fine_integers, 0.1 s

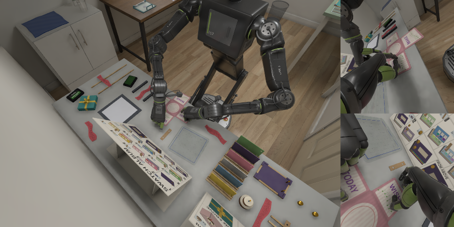R 579 34 1, -11 -8 -99, 79 59 -13, 32, tips 15 14 108, 16 78 108, 6 44 75, -10 40 66, -22 39 60. L 460 135 4, 2 -7 -100, -21 98 -7, 0, tips 33 -78 95, 29 -111 121, 5 -40 64, -10 -37 58, -22 -38 54. Base. Camera 888 419 838, -38 -39 -84, -70 72 -3
57911,3353,82,-13779,-27491,1779,3187,1537,1428,10839,1590,7837,10813,607,4392,7454,-982,3984,6596,-2168,3894,5960,45964,13529,421,-3234,31064,-1053,0,3318,-7795,9465,2912,-11083,12113,539,-4001,6376,-1002,-3738,5819,-2179,-3753,5439,0,0,0

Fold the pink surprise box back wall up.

57670,3219,-191,-13776,-27452,1863,3243,1525,1401,10821,1515,7915,10895,609,4394,7464,-988,3996,6557,-2138,3909,5925,45917,13589,-48,-3250,31096,-786,0,3278,-7814,9537,2880,-10964,12168,536,-3980,6357,-1011,-3742,5817,-2148,-3733,5507,0,-3,-1
